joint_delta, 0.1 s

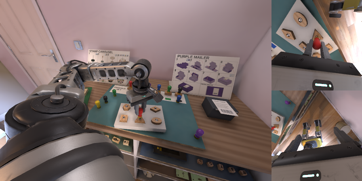R joints 155 39 -109 103 -37 104 -119, 302 -161 394, 0 0 -100, 0 -100 0, 110. L joints 64 77 -59 135 -90 99 135, 306 283 110, 0 0 -100, -98 19 0, 25. Torso joints 409. Base. Head 50 35. Camera 97 67 439, 53 63 -57, 76 -64 0

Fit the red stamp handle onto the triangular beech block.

R500500500499500501499500 L485496507499494496505475 B500500500
